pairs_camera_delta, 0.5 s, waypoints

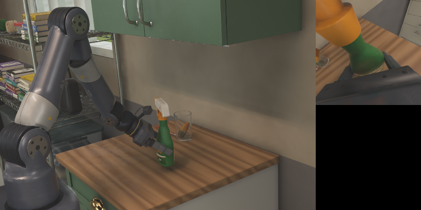R 31 143 1522, 82 51 25, 9 32 -94, 80. Camera 649, -8 -96 -28

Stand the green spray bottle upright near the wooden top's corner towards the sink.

position x=-39 y=+30 z=-82 rotation rx=+0.9 ry=+18.9 rz=+5.8 grip=-4
